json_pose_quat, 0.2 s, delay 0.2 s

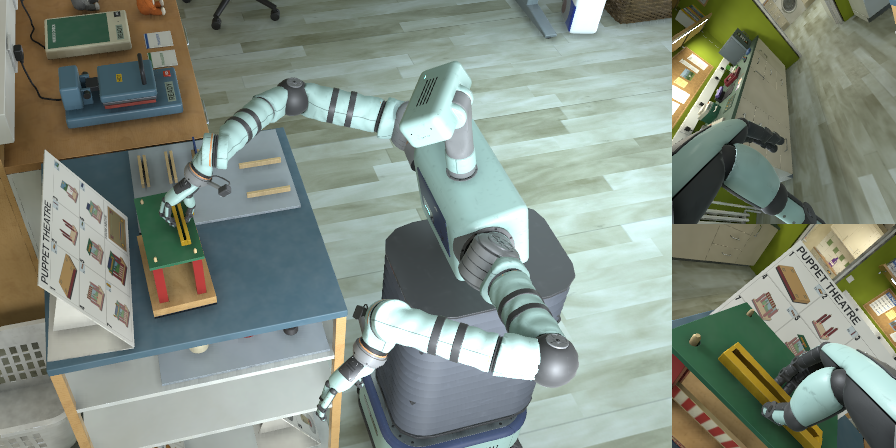R 691 -159 185, 2 0 -100, 100 8 2, 17, tips 14 26 104, 18 55 106, 4 55 105. L 462 402 203, 0 0 -100, -91 -42 0, 81, tips 13 10 103, 18 -89 104, 3 -90 105. Base. Camera 721 1164 1525, -20 -66 -72, -96 27 3
{"right": {"position": [0.691, -0.159, 0.185], "rotation": [0.009, 0.679, 0.734, 0.008], "gripper": 0.017, "thumb": [0.014, 0.026, 0.104], "index": [0.018, 0.055, 0.106], "middle": [0.004, 0.055, 0.105]}, "left": {"position": [0.462, 0.402, 0.203], "rotation": [0.000, -0.843, 0.538, 0.000], "gripper": 0.081, "thumb": [0.013, 0.010, 0.103], "index": [0.018, -0.089, 0.104], "middle": [0.003, -0.090, 0.105]}, "base": [0.000, 0.000, 0.000]}

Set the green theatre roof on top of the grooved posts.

{"right": {"position": [0.691, -0.159, 0.182], "gripper": 0.021, "thumb": [0.014, 0.024, 0.105], "index": [0.019, 0.058, 0.106], "middle": [0.004, 0.058, 0.105]}}
